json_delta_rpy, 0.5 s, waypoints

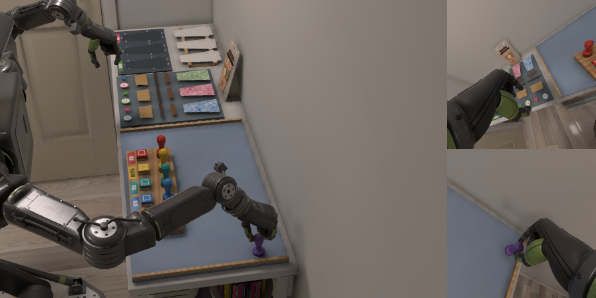R 667 -263 870, 2 1 -100, 100 0 2, 11, tips 15 27 125, 16 63 126, 7 43 74, -10 40 66, -22 39 59. L 319 383 1028, 0 -1 -100, -99 -13 0, 27, tips 15 -18 124, 15 -76 126, 6 -44 74, -10 -40 66, -22 -39 59. Base. Camera 368 -1354 2046, 14 77 -62, 98 -17 1

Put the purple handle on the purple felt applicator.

{"right": {"position": {"x": -4.4, "y": 3.0, "z": 4.6}, "grip": 0.00, "thumb": {"thumb_x": 1.0, "thumb_y": 15.0, "thumb_z": -5.0}, "index": {"index_x": 1.4, "index_y": -13.5, "index_z": -4.7}, "middle": {"middle_x": 0.1, "middle_y": 0.1, "middle_z": -5.2}, "ring": {"ring_x": 0.1, "ring_y": -0.1, "ring_z": -5.3}, "little": {"little_x": 1.6, "little_y": 1.3, "little_z": -4.9}}, "left": {"position": {"x": 0.0, "y": -0.1, "z": 0.0}, "thumb": {"thumb_x": 0.1, "thumb_y": -0.1, "thumb_z": 0.0}, "index": {"index_x": -0.2, "index_y": 0.7, "index_z": 0.0}, "middle": {"middle_x": -0.1, "middle_y": -0.1, "middle_z": 0.2}, "ring": {"ring_x": 0.0, "ring_y": 0.0, "ring_z": -0.5}, "little": {"little_x": 0.8, "little_y": 0.4, "little_z": 0.1}}, "base": {"forward": -0.1, "left": 0.0, "turn_left": 0.0}}
